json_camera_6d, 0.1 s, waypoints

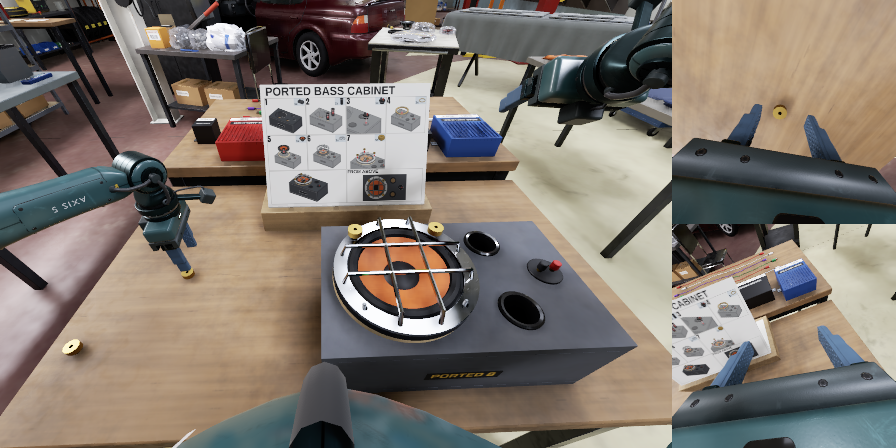R 328 -190 442, 9 -14 99, 99 10 -8, 90. L -328 65 604, 1 73 68, 19 66 -72, 60. Base. Head -2 43. Camera 536, 0 -74 -68
{"right": {"position": [0.328, -0.190, 0.442], "rotation": [0.088, -0.985, -0.151, 0.992, 0.100, -0.080], "gripper": 0.090}, "left": {"position": [-0.328, 0.065, 0.604], "rotation": [0.982, -0.137, 0.129, 0.188, 0.664, -0.723], "gripper": 0.060}, "base": [0.000, 0.000, 0.000], "head": [-0.035, 0.744]}

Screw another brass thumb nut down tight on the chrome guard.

{"right": {"position": [0.329, -0.189, 0.442], "rotation": [0.088, -0.985, -0.151, 0.992, 0.100, -0.080], "gripper": 0.090}, "left": {"position": [-0.335, 0.076, 0.611], "rotation": [0.972, -0.171, 0.164, 0.236, 0.660, -0.713], "gripper": 0.060}, "base": [0.000, 0.000, 0.000], "head": [-0.035, 0.744]}
